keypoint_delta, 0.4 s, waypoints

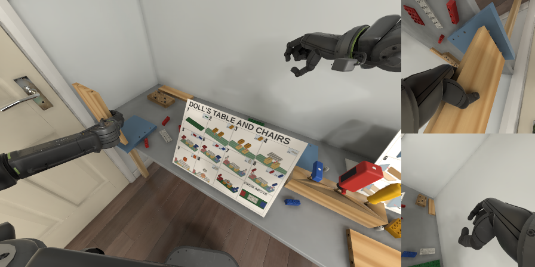R 241 163 404, -19 86 47, -34 -51 79, 11, tips 15 23 90, 14 56 92, 5 37 62, -8 34 56, -18 33 50. L -402 409 472, -81 1 59, -48 -58 -66, 20, tips 21 -26 103, 19 -69 105, 7 -47 104, -8 -38 95, -21 -39 91. Base. Camera 1344, 0 73 68, 100 0 0

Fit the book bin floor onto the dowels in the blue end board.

R499500501502502497499498504t500500500i500500500m500500500r500500499l500500499 L501500500497499497502504503t500501500i500498500m500497500r499498500l500498500 B500500500
